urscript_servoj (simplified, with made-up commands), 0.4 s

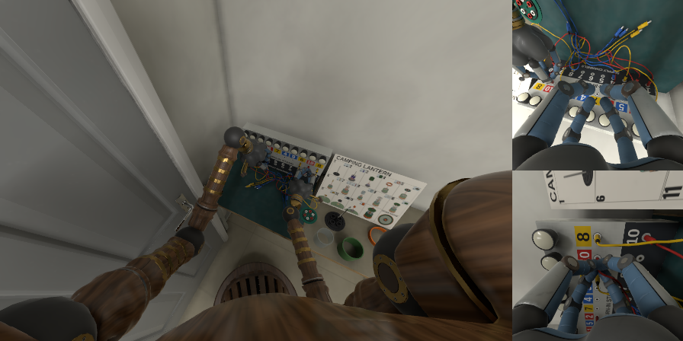R joints 7 -20 -5 103 -102 -36 -33, 600 -399 159, 81 -59 0, 42 57 -71, 1, tips 0 -7 176, 9 -1 173, 0 13 176, -10 -1 174. L joints -6 24 -27 104 25 -97 -34, 644 -149 254, 22 -45 -87, -16 86 -49, 19, tips 0 19 179, 20 0 178, 0 -19 179, -20 0 179. Torso joints 511. Base. Head -10 54. Camera 106 -15 945, 57 -11 -81, -18 -98 0
right: servoj([0.1146, -0.3510, -0.0943, 1.7939, -1.7849, -0.6236, -0.5694])
right: rq_move(254)
right: set_thumb([0.000, -0.007, 0.176])
right: set_index([0.009, -0.001, 0.173])
right: set_middle([0.000, 0.013, 0.176])
right: set_ring([-0.010, -0.001, 0.174])
left: servoj([-0.1119, 0.4190, -0.4708, 1.8200, 0.4422, -1.6982, -0.5951])
left: rq_move(230)
left: set_thumb([0.000, 0.019, 0.179])
left: set_index([0.020, 0.000, 0.178])
left: set_middle([0.000, -0.019, 0.179])
left: set_ring([-0.020, 0.000, 0.179])
set_torso([0.511])
set_base([0.000, 0.000, 0.0000])
set_head([-0.1827, 0.9484])

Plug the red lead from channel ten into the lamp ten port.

right: servoj([0.1236, -0.3240, -0.0845, 1.7808, -1.7625, -0.6035, -0.5916])
right: rq_move(255)
right: set_thumb([0.000, 0.009, 0.165])
right: set_index([-0.010, 0.000, 0.160])
right: set_middle([0.000, -0.013, 0.158])
right: set_ring([0.010, 0.000, 0.160])
left: servoj([-0.1123, 0.4207, -0.4704, 1.8157, 0.4432, -1.6966, -0.5957])
left: set_index([0.019, 0.000, 0.179])
left: set_middle([0.000, -0.020, 0.179])
set_base([0.000, 0.000, -0.0001])
set_head([-0.1824, 0.9468])
